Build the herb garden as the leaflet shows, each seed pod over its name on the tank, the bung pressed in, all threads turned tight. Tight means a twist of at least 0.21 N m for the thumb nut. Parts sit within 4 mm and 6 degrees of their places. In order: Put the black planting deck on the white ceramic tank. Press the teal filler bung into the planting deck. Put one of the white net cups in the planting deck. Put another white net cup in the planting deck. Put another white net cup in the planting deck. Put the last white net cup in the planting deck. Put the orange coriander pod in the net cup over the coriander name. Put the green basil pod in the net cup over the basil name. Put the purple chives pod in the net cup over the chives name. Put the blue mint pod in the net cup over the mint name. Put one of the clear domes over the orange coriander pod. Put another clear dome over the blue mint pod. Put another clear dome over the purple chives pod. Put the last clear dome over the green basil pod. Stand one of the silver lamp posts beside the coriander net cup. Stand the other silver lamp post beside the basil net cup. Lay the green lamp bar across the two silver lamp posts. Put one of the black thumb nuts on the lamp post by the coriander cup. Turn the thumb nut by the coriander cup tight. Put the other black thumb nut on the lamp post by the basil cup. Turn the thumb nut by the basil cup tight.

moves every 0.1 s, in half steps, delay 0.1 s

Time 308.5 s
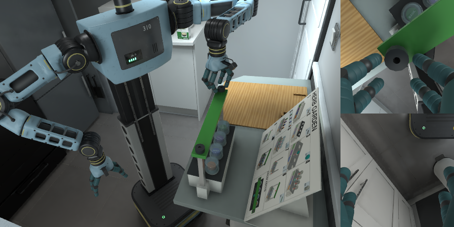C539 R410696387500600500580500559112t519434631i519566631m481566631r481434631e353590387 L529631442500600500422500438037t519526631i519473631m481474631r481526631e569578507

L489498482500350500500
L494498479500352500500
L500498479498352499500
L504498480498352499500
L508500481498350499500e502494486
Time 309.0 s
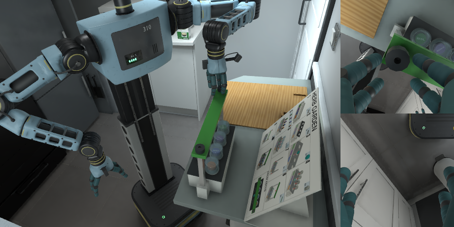C539 R410696387500600500580500559112t519434631i519566631m481566631r481434631e353590386 L527631437500600500519500402037t519526631i519473631m481474631r481526631e570578501

L513500485500350500500
L516500487500350500500
L519498493500352500500
L522498495500352500500
L523498501500352500500
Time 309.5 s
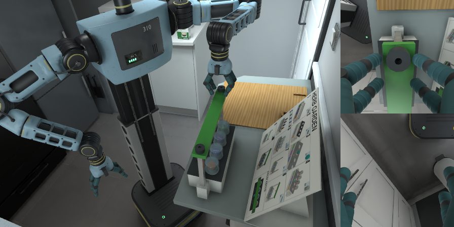C539 R410696387500600500580500559112t519434631i519566631m481566631r481434631e353590386 L530631434500600500596500472037t519526631i519473631m481474631r481526631e570578499

L522498505498354499500
L519500508498374499500
L515500510500398500500t500494500i500506500m500506500r500494500e500494518
L509500508500434500500t500496499i500506499m500505499r500494499
L503498505500464500500t500485495i500523492m500523492r500477492
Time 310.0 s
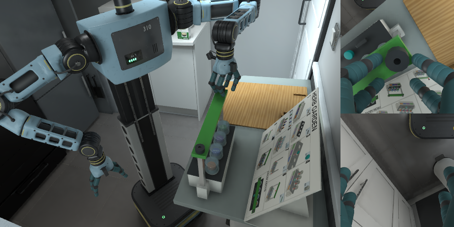C539 R410696387500600500580500559112t519434631i519566631m481566631r481434631e353590386 L535631435500600500580500561032t519524631i519476631m481476631r481524631e570579503

L500500503500484500500t500495500i500505500m500505500r500495500
Lt500502501i500498501m500502501r500498501
Lt500495499i500510497m500503500r500497500
L497500503500506500500t500481492i500531485m500525487r500475487
L494500500500532500500t500469483i500546469m500540471r500460470
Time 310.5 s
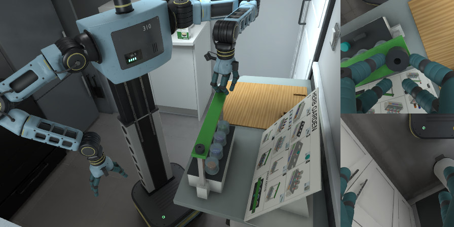C539 R410696387500600500580500559112t519434631i519566631m481566631r481434631e353590387 L535631435500600500572500569026t519521631i519479631m481485630r481514630e570578503

L491500498500566500500t500467480i500547464m500536469r500464469
L485498495500602500500t500466480i500548463m500534471r500466470
L480498496500628500500t500467481r500466471
L477498499500642500500
L476498503500646500500e502498489
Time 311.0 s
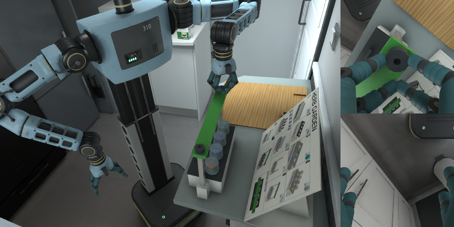C539 R410696387500600500580500559112t519434631i519566631m481566631r481434631e353590387 L533631434500600500599500515022t519519629i519481630m481495626r481504626e570578501

L477498509500648500500e502494494
L477498514500648500500
L482498518500650500500
L485498521500650500500
L490498523500648500500
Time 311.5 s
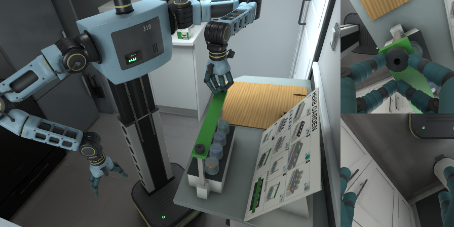C539 R410696387500600500580500559112t519434631i519566631m481566631r481434631e353590387 L528631436500600500559500419022t519519629i519481630m481495626r481504626e570578499

L493498526500648500500
L501498527500648500500e501492527
L503498527499650502500
L510498525499650502500
L514498523500648500500
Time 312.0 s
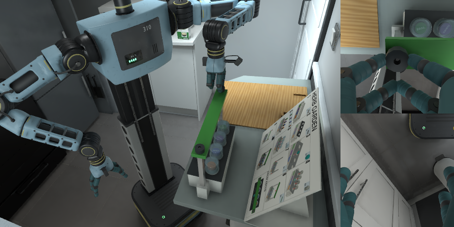C539 R410696387500600500580500559112t519434631i519566631m481566631r481434631e353590386 L528631440500600500455500410022t519519629i519481630m481495626r481504626e570578504

L518500518498648499500
L519500514498648499500
L521498510500650500500e499492523
L522498505500650500500
L523498498500650500500
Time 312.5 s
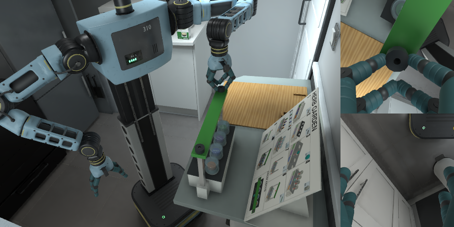C539 R410696387500600500580500559112t519434631i519566631m481566631r481434631e353590386 L532631443500600500400500498022t519519629i519481630m481495626r481504626e569578509

L522500495500648500500
L519500490500648500500
L515498486500650500500
L512498484502650501500
L507500482502646501500
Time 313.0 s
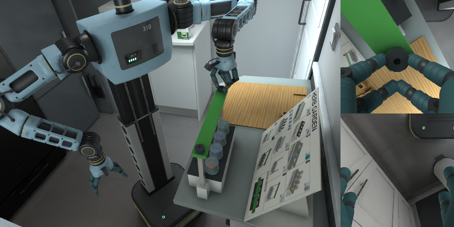C539 R410696387500600500580500559112t519434631i519566631m481566631r481434631e353590387 L536631441500600500452500588022t519519629i519481630m481495626r481504626e569578510

L502500483500626500500e504494480
L499498486500602500500e503494481
L498498493500564500500
hold
hold
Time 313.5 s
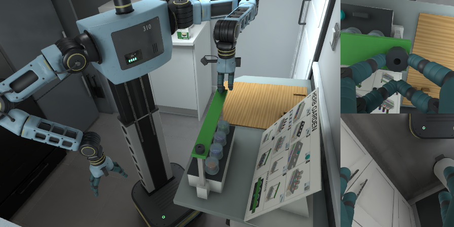C539 R410696387500600500580500559112t519434631i519566631m481566631r481434631e353590387 L536631437500600500527500596022t519519629i519481630m481495626r481504626e569577506

L500498503500502500500
hold
Lt499468482i501548462
L500498503500502500500t500482493i500529486m500519488r500481488
L499498502500504500500t501500500i500499500m500499500r500499500
L499500502500506500500t501502500i500498500m500498500r500502500
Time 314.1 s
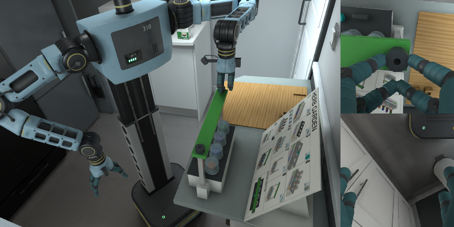C539 R410696387500600500580500559112t519434631i519566631m481566631r481434631e353590387 L536631437500600500530500595022t518519629i519481630m481495626r481505626e569578506

Lt500504500i500496500m500496500r500504500
L500500506500486500500t499507500i500494500m500489502r500513502
L501500511500454500500t499508501i500494500m500486503r500515503
L500498516500416500500t500503501i500497500m500486503r500515503
L497498521500384500500t500500501m500490502r500510502
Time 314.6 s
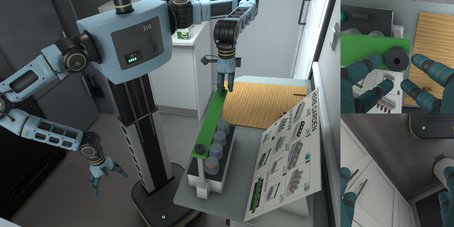C539 R410696387500600500580500559112t519434631i519566631m481566631r481434631e353590387 L536631437500600500523500597036t519526630i519474631m481485628r481515628e569578507

L495498525500364500500m500493502r500506502
L492500525500354500500r500504501
L486500522500352500500e498498514
L482500518500352500500e499494507
L478500513500350500500m500499500
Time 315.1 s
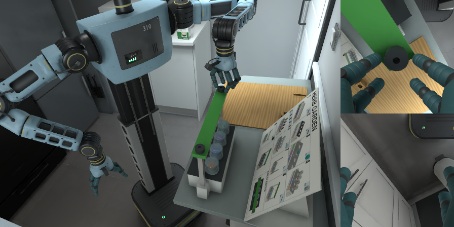C539 R410696387500600500580500559112t519434631i519566631m481566631r481434631e353590387 L535631442500600500434500575037t519526631i519473631m481474631r481526631e569578510

L477500509500350500500
L476498503500350500500
L477498499500350500500
L478500495500350500500e504498477
L479500490500352500500
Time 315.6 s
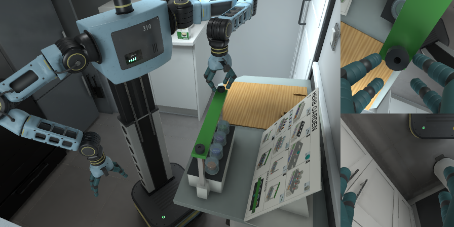C539 R410696387500600500580500559112t519434631i519566631m481566631r481434631e353590387 L531631443500600500403500476037t519526631i519473631m481474631r481526631e569578509

L482500487500352500500
L486498483500350500500
L490498481500350500500
L495498478498350499500
L501500480498350499500e501498477
